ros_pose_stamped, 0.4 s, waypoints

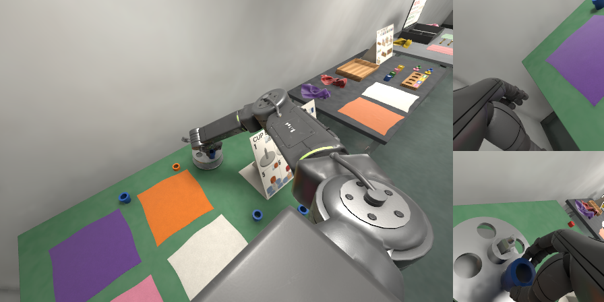R 579 -350 950, 3 1 -100, 39 -92 0, 32, tips 14 16 104, 20 61 105, 5 60 105, -9 36 47, -18 35 43. L 369 433 1000, 0 0 -100, -100 0 0, 81, tips 13 10 103, 18 -89 104, 3 -90 105, -11 -90 102, -24 -88 86. Base. Head -40 48. Camera 114 -50 1569, 51 -43 -74, -64 -77 0
right_pose: {position: {x: 0.5788, y: -0.3500, z: 0.9503}, orientation: {x: -0.980, y: -0.200, z: -0.015, w: 0.003}}
right_gripper: {position: 0.0317}
right_thumb: {thumb_x: 0.0135, thumb_y: 0.0163, thumb_z: 0.1043}
right_index: {index_x: 0.0204, index_y: 0.0613, index_z: 0.1051}
right_middle: {middle_x: 0.0055, middle_y: 0.0599, middle_z: 0.1052}
right_ring: {ring_x: -0.0089, ring_y: 0.0361, ring_z: 0.0467}
right_little: {little_x: -0.0182, little_y: 0.0347, little_z: 0.0429}
left_pose: {position: {x: 0.3689, y: 0.4328, z: 0.9999}, orientation: {x: 0.707, y: -0.707, z: 0.000, w: 0.001}}
left_gripper: {position: 0.0806}
left_thumb: {thumb_x: 0.0126, thumb_y: 0.0103, thumb_z: 0.1033}
left_index: {index_x: 0.0177, index_y: -0.0890, index_z: 0.1043}
left_middle: {middle_x: 0.0034, middle_y: -0.0895, middle_z: 0.1052}
left_ring: {ring_x: -0.0106, ring_y: -0.0901, ring_z: 0.1021}
left_little: {little_x: -0.0237, little_y: -0.0879, little_z: 0.0857}
base: {forward: 0.0000, left: 0.0000, turn_left: 0.000}
head: {pan: -0.696, tilt: 0.839}

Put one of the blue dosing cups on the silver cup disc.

right_pose: {position: {x: 0.5788, y: -0.3497, z: 0.9419}, orientation: {x: -0.980, y: -0.200, z: -0.015, w: 0.003}}
right_gripper: {position: 0.0169}
right_thumb: {thumb_x: 0.0156, thumb_y: 0.0402, thumb_z: 0.0973}
right_index: {index_x: 0.0185, index_y: 0.0483, index_z: 0.1021}
right_middle: {middle_x: 0.0047, middle_y: 0.0489, middle_z: 0.1022}
right_ring: {ring_x: -0.0091, ring_y: 0.0364, ring_z: 0.0463}
right_little: {little_x: -0.0176, little_y: 0.0338, little_z: 0.0436}
left_pose: {position: {x: 0.3690, y: 0.4330, z: 0.9998}, orientation: {x: 0.707, y: -0.707, z: 0.000, w: 0.001}}
base: {forward: 0.0000, left: -0.0002, turn_left: 0.000}
